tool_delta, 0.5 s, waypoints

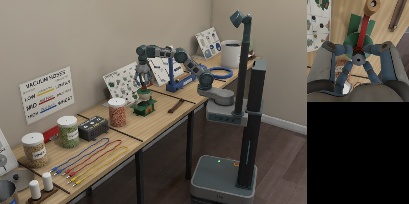R -90 1034 2386, 0 100 0, 40 0 -92, 47, tips 0 -33 157, 33 0 157, 0 33 157, -33 0 157. Base. Camera 1280, -1 45 89, 100 1 0

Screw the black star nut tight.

R500499500500500500490t500507500i493500500m500495500r504500500 B500500500
